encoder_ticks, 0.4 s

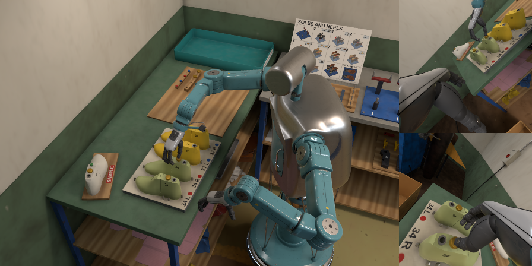R joints 94 18 -78 84 67 -65 26, 590 14 949, 0 0 -100, 75 67 0, 30, tips 15 24 124, 24 69 125, 7 69 125. L joints 32 80 -3 122 89 -74 4, 449 350 997, 0 0 -100, -87 50 0, 96, tips 15 12 123, 21 -106 124, 4 -106 125. Torso joints 235. Base. Camera 570 1283 2246, -5 -74 -67, -100 10 -3
3122,2250,1157,3008,2814,1306,2343,30,15,24,124,24,69,125,7,69,125,2417,2953,2015,3431,3060,1204,2093,96,15,12,123,21,-106,124,4,-106,125,235,0,0,2048

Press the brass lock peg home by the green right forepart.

3101,2251,1148,3008,2796,1323,2345,31,15,24,124,24,69,125,7,69,125,2424,2950,2010,3429,3059,1201,2093,96,15,12,123,21,-106,124,4,-106,125,235,0,0,2048
